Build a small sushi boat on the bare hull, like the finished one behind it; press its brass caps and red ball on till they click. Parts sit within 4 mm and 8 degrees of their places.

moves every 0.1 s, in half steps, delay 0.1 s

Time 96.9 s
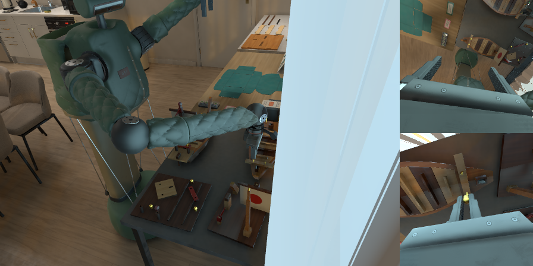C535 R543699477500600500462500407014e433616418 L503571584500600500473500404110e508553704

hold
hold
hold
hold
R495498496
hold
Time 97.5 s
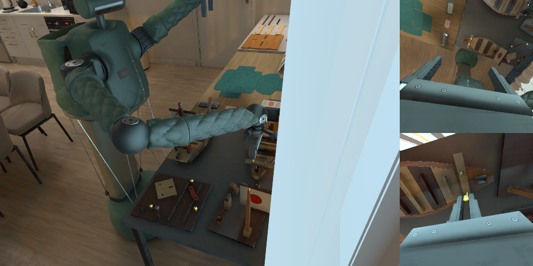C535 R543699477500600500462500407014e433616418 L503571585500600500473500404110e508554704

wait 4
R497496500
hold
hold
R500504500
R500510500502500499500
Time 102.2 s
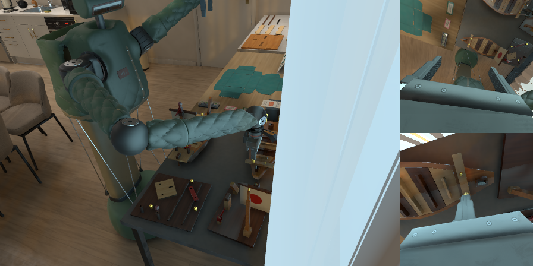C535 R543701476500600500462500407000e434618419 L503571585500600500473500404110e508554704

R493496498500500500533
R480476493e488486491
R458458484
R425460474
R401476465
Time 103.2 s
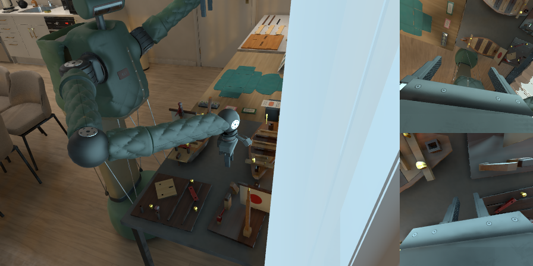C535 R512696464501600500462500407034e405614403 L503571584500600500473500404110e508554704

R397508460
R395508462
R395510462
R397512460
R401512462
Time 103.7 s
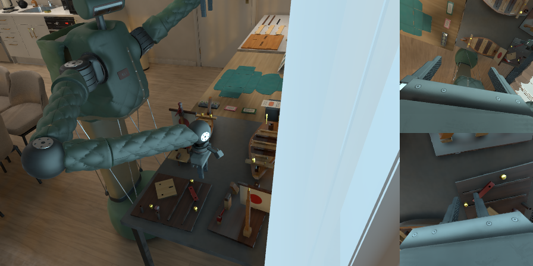C535 R484699453501600500462500407034e375614395 L502571584500600500473500404110e508554704

R398510462e400500494
R395510462
R395508462
R398510462
R398512462
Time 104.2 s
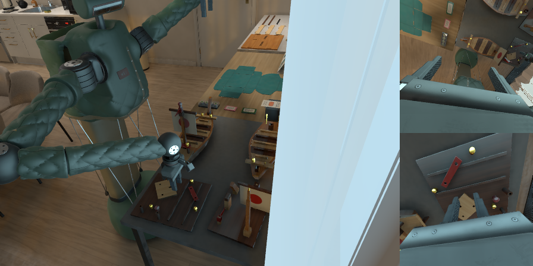C535 R457703442501600500462500407034e344615394 L503571584500600500473500404110e508554704

R403516466
R419522469
R437524477
R462522486
R484516495
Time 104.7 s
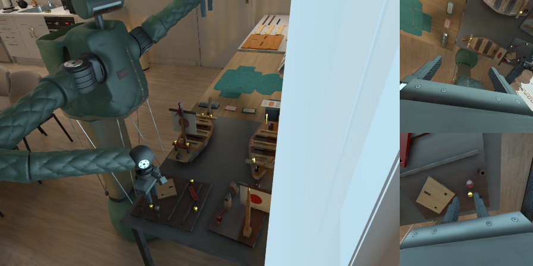C535 R433709433500600500462500407034e318616399 L502571584500600500473500404110e508554704

R494508499
hold
hold
hold
hold
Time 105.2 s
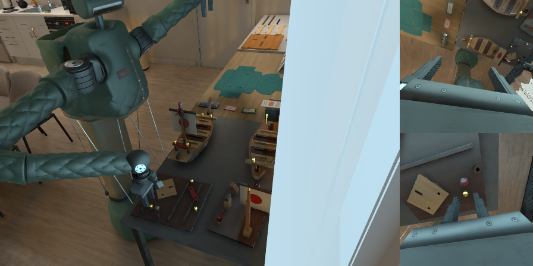C535 R431711432500600500462500407034e316616399 L503571584500600500473500404110e508554704

hold
R500498503
hold
hold
hold
R501496504
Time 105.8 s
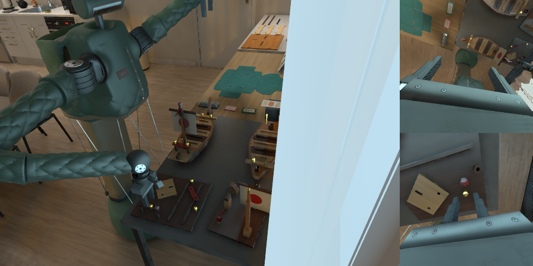C535 R431712432500600500462500407034e316616399 L503571584500600500473500404110e508554704

hold
R501496504
hold
hold
hold
R498508504
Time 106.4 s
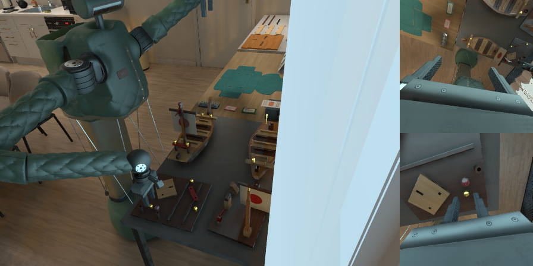C535 R431711432500600500462500407034e316616399 L503571584500600500473500404110e508554704

R496518505
R498528504
R498534504
R498528504
R497516502500502500500
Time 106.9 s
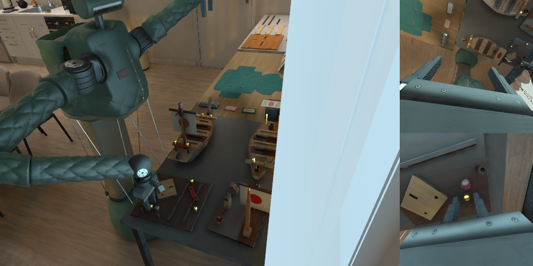C535 R431719433500600500462500407034e318617399 L503571584500600500473500404110e508554704

R498506501
hold
R500496503
R500496503500500500467
hold
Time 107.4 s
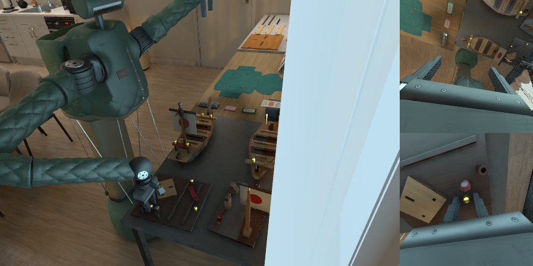C535 R431720433500600500461500408034e319618398 L503571584500600500473500404110e508554704

hold
hold
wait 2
R500484503
R502470503
R524456509
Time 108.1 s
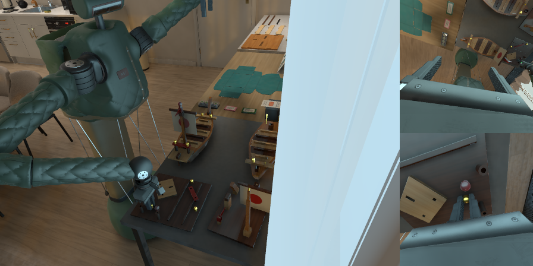C535 R431720433500600500461500408014e319618398 L503571584500600500473500404110e508554704

R550448520
R576452527e590494479
R591466531e609490478
R601474534
R601480534
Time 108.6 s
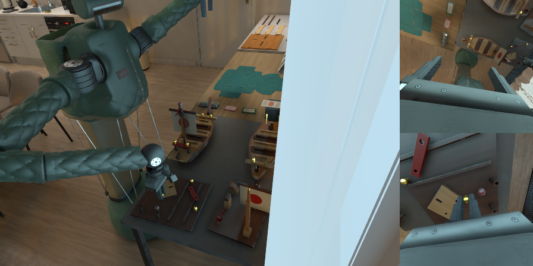C535 R446709438500600500462500408014e334616395 L503571584500600500473500404110e508554704

R598482533
R597482534
R599482535e621496503
R601482534e623494509
R601482534
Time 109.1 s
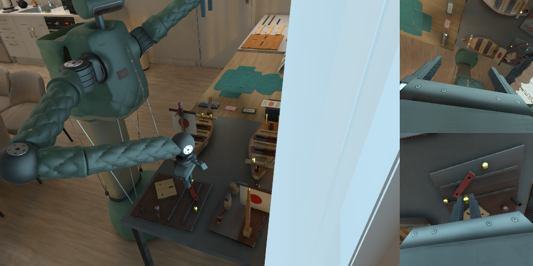C535 R474705446500600500462500408014e364615394 L503571584500600500473500404110e508554704

R602482535
R599482535
R598484533
R597484534e607496532
R599482535
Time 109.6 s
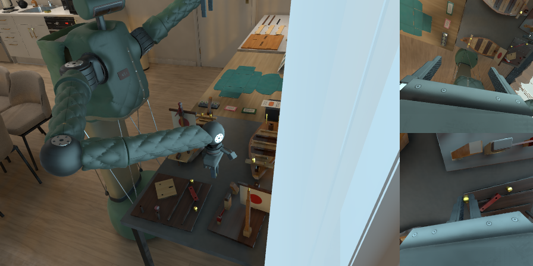C535 R501701455499600500461500408014e392615399 L503571584500600500473500404110e508554704

R598480533
R601482534
R600482532
R598484533
R594486531
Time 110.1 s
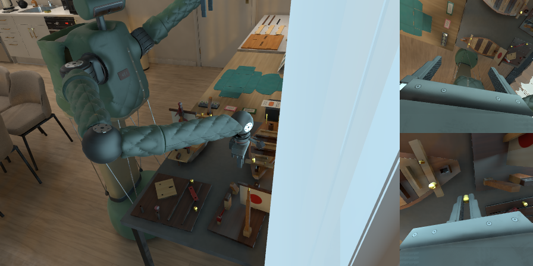C535 R529697464499600500461500408014e418614409 L503571584500600500473500404110e508554704

R594490531e594504561
R578500526e577508555
R563506520
R534514509
R515512503
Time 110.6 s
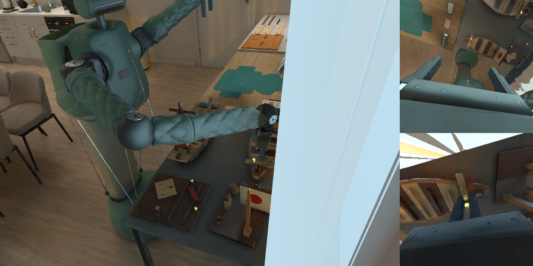C535 R552697471499600500461500408014e438615422 L503571585500600500473500404110e508554704

hold
R497500500
hold
hold
hold
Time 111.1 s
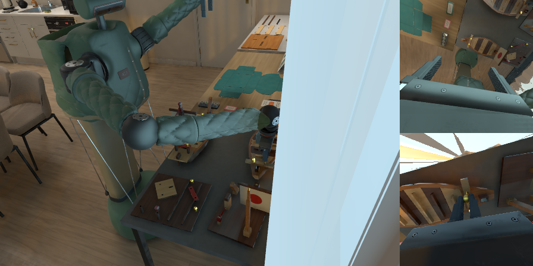C535 R555699472500600500461500408014e440616424 L503571584500600500473500404110e508554704

hold
R496498498
R495498496
hold
R498496497
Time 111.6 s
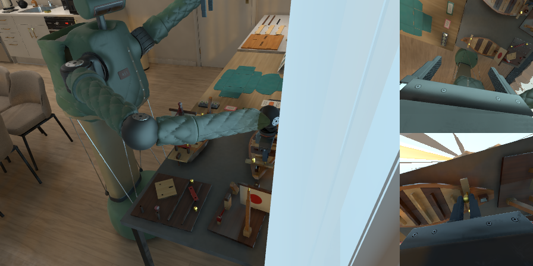C535 R555699472500600500461500408014e440616423 L503571585500600500473500404110e508554704

hold
hold
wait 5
R497504500
R497512500
R497516500
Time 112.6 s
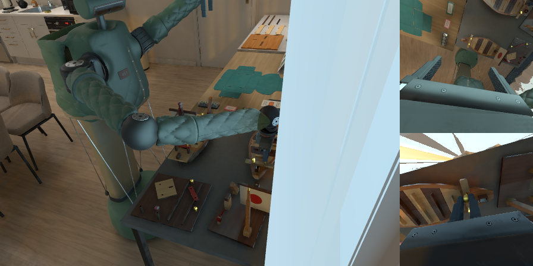C535 R555699471500600500461500408014e440616423 L503571585500600500473500404110e508554704

R496514498
R496512498
R497510500
R497506500
hold
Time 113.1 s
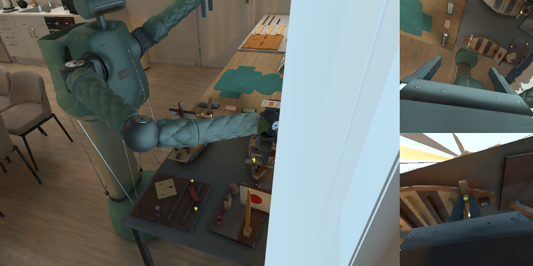C535 R555704471500600500461500408014e440619424 L503571585500600500473500404110e508554704

hold
R497498500500500500513
hold
hold
hold
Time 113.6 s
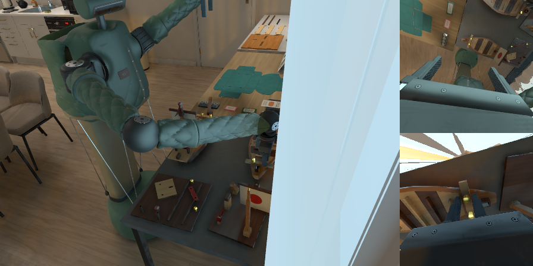C535 R555704471500600500462500408027e440619424 L503571585500600500473500404110e508554704

R497490500
R497480500
R497476500
R497478500
R497484500
hold
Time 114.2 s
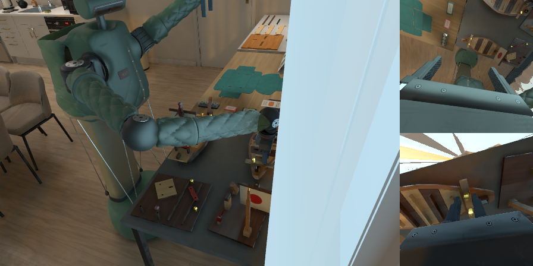C535 R555700471500600500461500408027e440617423 L503571585500600500473500404110e508554704

hold
R497498500500500500473
hold
hold
hold
hold
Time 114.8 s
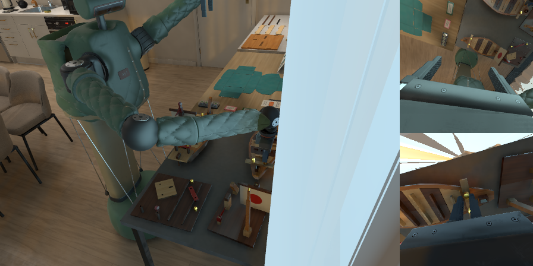C535 R555700471500600500461500408004e440617423 L503571585500600500473500404110e508554704

hold
R498498497
R498502497
R497504500
R497504500
R497502500
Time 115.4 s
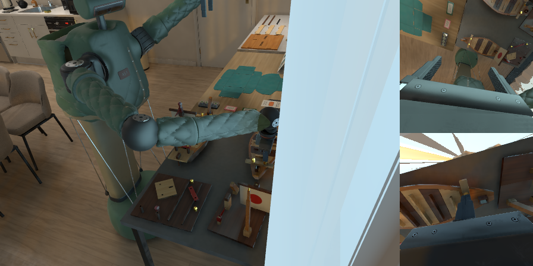C535 R555701471500600500461500408000e440617423 L503571585500600500473500404110e508554704

hold
hold
hold
R497508500
R497514500
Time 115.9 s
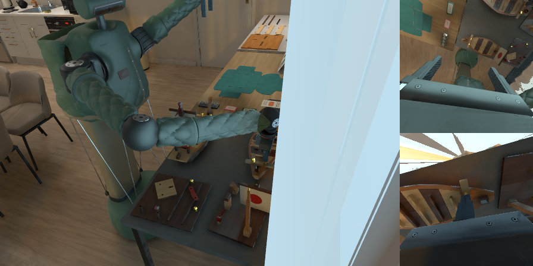C535 R555701471500600500461500408000e440617424 L503571585500600500473500404110e508554704

R496520498
R496526498
hold
hold
hold
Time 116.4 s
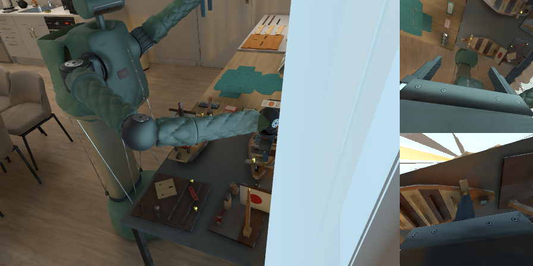C535 R555701471500600500462500408000e440618424 L502571585500600500473500404110e508554704

hold
R497514500
R494500499500500500540
R480480497500500500540
R460462497502504499540
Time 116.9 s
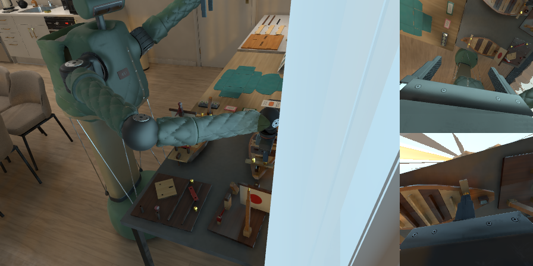C535 R555701471500600500462500408000e440618424 L503571584500600500473500404110e508554704

R429460496500512497540
R404476496499520498540e444484460
R391494492500522500540
R393506491501522502540
R397512490501524502521
